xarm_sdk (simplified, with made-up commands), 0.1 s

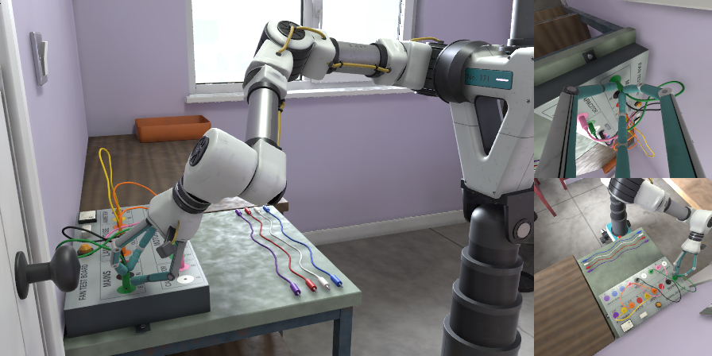R 761 -45 93, 47 -48 -74, 53 -52 67, 10, tips 0 -20 199, 6 3 196, -7 2 196. Base. Camera 767 720 474, -31 -91 -29, -95 32 -1
arm.set_servo_cartesian([760.6, -44.5, 93.0, 137.6, 0.5, 45.0])
arm.set_gripper_position(49)
arm.move_thumb(0.0, -20.3, 199.4)
arm.move_index(6.3, 2.9, 196.4)
arm.move_middle(-6.8, 2.3, 196.4)
base.move(0.0, 0.0, 0.0)

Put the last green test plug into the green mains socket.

arm.set_servo_cartesian([756.9, -42.6, 78.8, 137.8, 0.6, 45.0])
arm.set_gripper_position(50)
arm.move_index(-7.5, -1.0, 191.1)
arm.move_middle(6.1, -1.2, 191.9)
base.move(-0.2, 0.0, 0.0)
